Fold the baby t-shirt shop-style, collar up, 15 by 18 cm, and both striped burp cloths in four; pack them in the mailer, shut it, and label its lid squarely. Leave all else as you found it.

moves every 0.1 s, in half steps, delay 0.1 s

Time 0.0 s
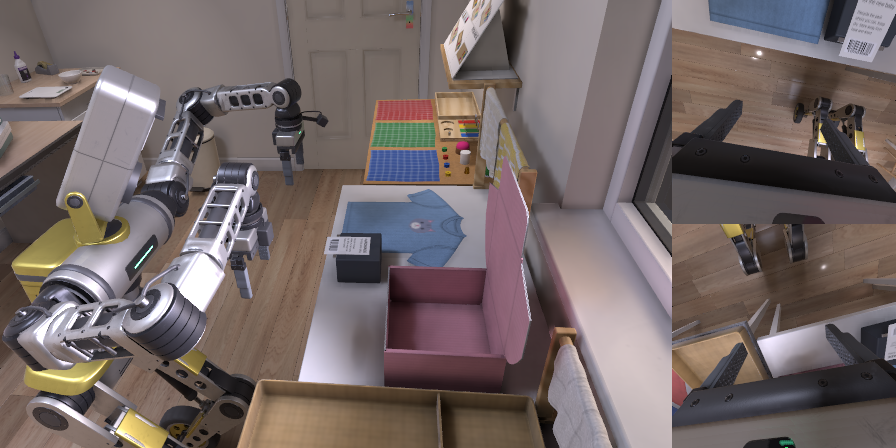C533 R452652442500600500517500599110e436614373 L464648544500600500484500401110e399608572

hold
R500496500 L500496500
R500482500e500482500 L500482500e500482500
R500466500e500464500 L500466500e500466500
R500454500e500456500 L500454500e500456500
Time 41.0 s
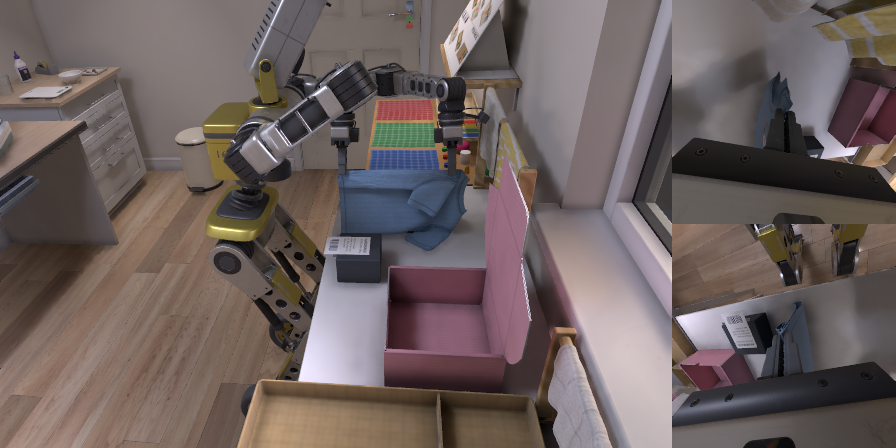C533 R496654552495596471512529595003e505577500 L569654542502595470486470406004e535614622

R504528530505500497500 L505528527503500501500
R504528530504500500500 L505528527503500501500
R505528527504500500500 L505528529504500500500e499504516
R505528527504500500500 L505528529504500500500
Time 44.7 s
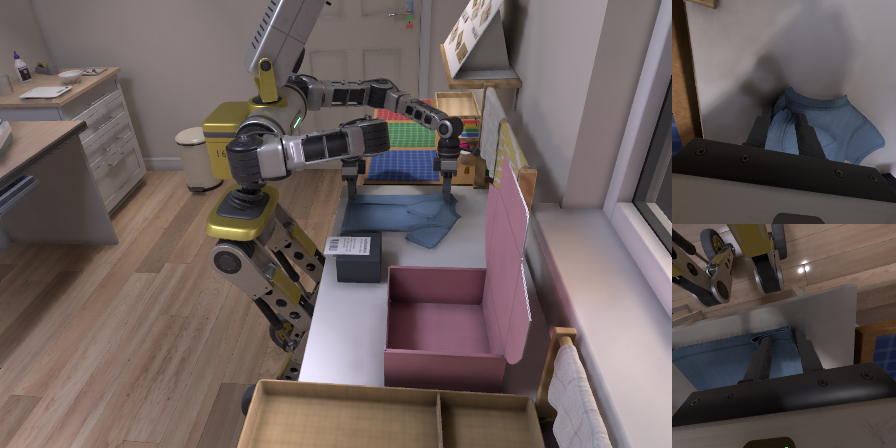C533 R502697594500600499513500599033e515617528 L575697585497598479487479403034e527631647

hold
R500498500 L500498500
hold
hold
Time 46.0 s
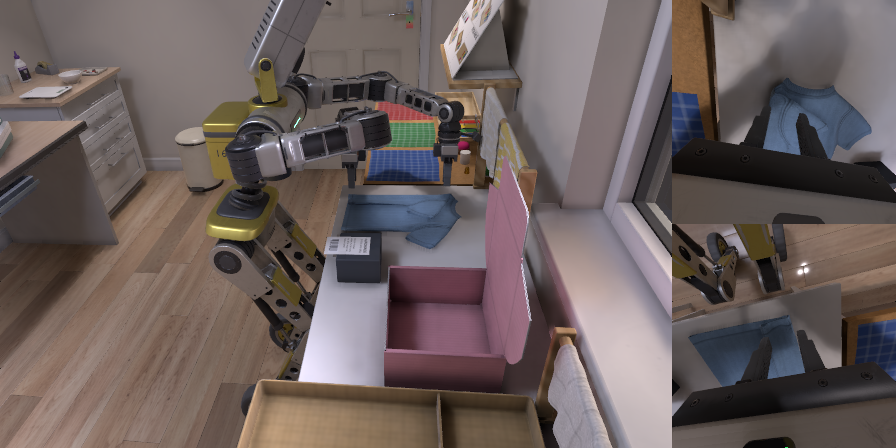C533 R502683593500600500512500599036e516610523 L575683586497598482487482403037e528624648

R495470462 L479464459511502499500
R494474456500500500503 L475466450511502499503
R492476453 L472470445513502498500e518472455
R493478450 L470474439512502496500
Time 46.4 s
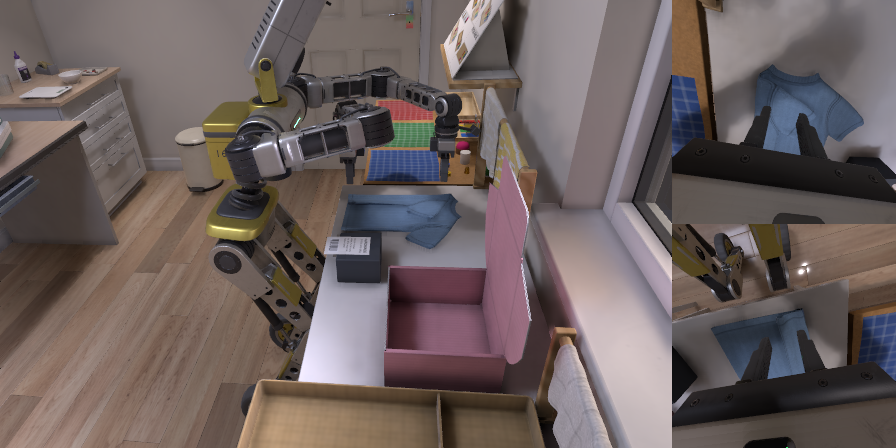C533 R501677586500600500512500599039e516607517 L570675578498599489485489402040e530621643

R493482450 L470478439510502497500
R492486453 L471484443511502499500
R493490454 L475488445508504498500
R493492459 L476490447504506500500
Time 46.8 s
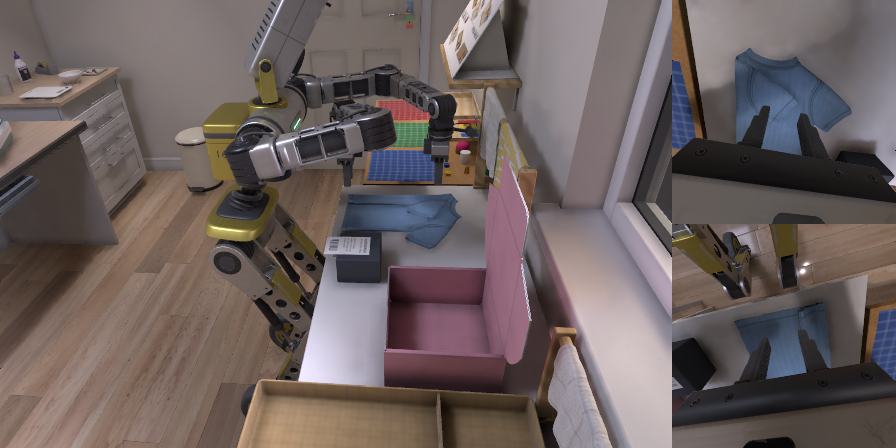C533 R499673575500600500512500599039e516604506 L564671564500600498483498401040e534616631

R494494461 L476492447500508500500
R494494461 L477494445500510500500
R493494459 L478496444500510500500
R493494459 L476496443500508500500e500492451
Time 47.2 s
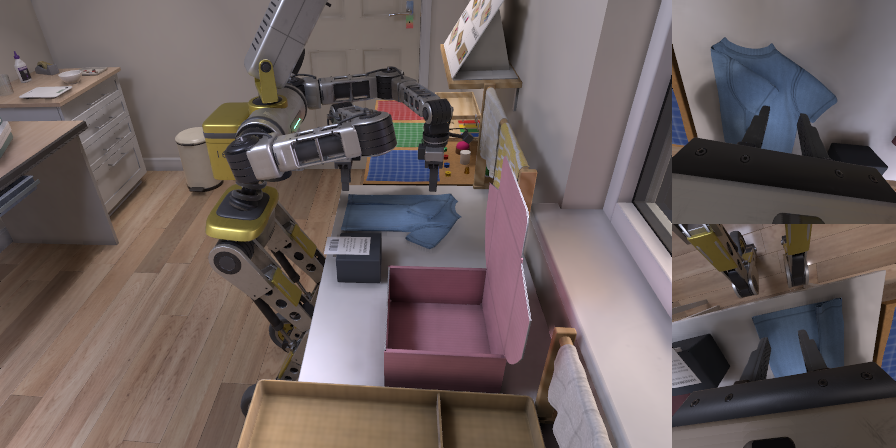C533 R497671564500600500512500599039e515602494 L558669551500600500477500403040e535616618

R494496461 L476496443498508501500
R494496461e488490459 L478496442498510501500
R495498462 L480498447500508500500
R495498467 L482498455500506500500
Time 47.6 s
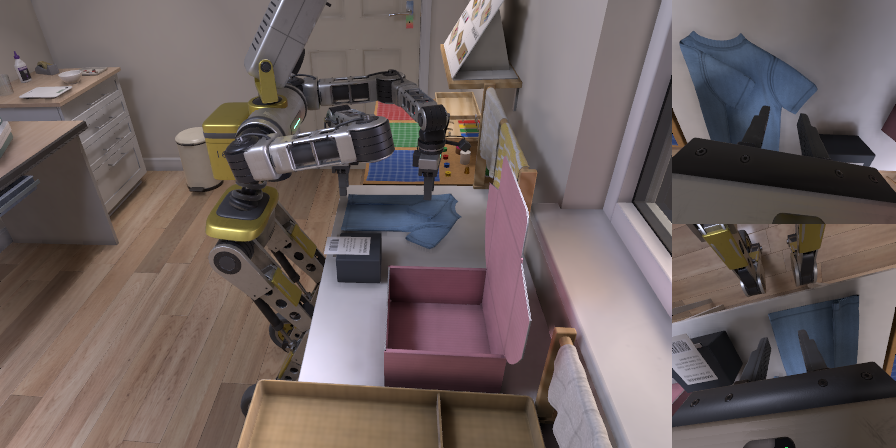C533 R496670557500600500512500599039e513601488 L553668540500600500471500404040e534615609

R496500475 L487498466500506500500
R499500485 L490500476
R498500492 L496500487499502498500
hold
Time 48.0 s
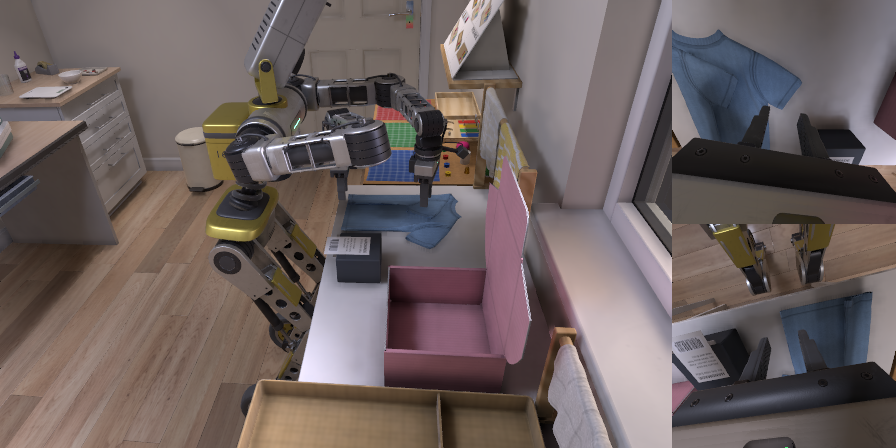C533 R495670551500600500512500599039e511601482 L550668532500600500467500406040e533615602

hold
hold
R502506504 L499506503500502500500
R503510505 L499512503500506500500
R504516507 L499520503501508502500
